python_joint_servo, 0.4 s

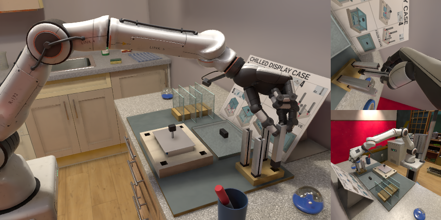R joints 11 34 69 -57 43 -8, 821 -279 1079, -2 -67 -74, 100 -2 0, 13, tips 22 49 176, 34 83 178, 10 83 177, -14 57 87, -30 57 78. Torso joints 483. Base. Camera 333 -742 1430, 29 86 -42, 94 -35 -6
arm.servo_j([0.188, 0.597, 1.201, -0.989, 0.751, -0.136])
arm.gripper.move(0.013)
arm.move_thumb(0.022, 0.049, 0.176)
arm.move_index(0.034, 0.083, 0.178)
arm.move_middle(0.010, 0.083, 0.177)
arm.move_ring(-0.014, 0.057, 0.087)
arm.move_little(-0.030, 0.057, 0.078)
torso.move(0.483)
base.move(0.000, 0.000, 0.000)

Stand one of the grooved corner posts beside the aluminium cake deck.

arm.servo_j([0.183, 0.419, 1.317, -1.005, 0.653, -0.146])
arm.gripper.move(0.000)
arm.move_thumb(0.026, 0.083, 0.162)
arm.move_index(0.031, 0.066, 0.171)
arm.move_middle(0.008, 0.067, 0.170)
arm.move_ring(-0.015, 0.059, 0.081)
arm.move_little(-0.030, 0.059, 0.074)
